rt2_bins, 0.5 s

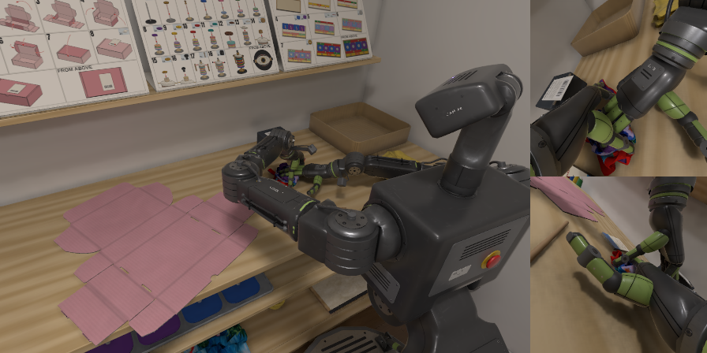R 557 -1 720, 24 26 -94, 63 69 35, 95, tips 120 35 37, 26 139 102, 4 150 105, -17 140 103, -24 37 55. L 588 14 764, -8 -4 -100, -66 75 2, 96, tips 13 5 124, 21 -105 125, 5 -153 102, -17 -145 98, -38 -123 85. Base. Camera -291 546 1466, 75 -34 -57, -40 -91 2

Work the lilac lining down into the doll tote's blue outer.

0 129 126 126 117 120 127 2 128 128 128 128 128 128 128 128 128 128 128 128 128 128 128 128 128 128 128 128 128 0 128 128 128 128 128 128 128 128 128 128 128 128 128 128 128 128 128 128
